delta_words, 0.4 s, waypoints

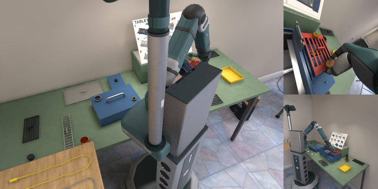R 411 803 1094, 2 100 -1, 59 -1 81, 14, tips 16 26 124, 15 65 126, 7 45 70. Base. Camera 960, -2 69 72, 100 3 0

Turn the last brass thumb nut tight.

R right 0 tipaway 0 close 7t484506500i516494500m500500499
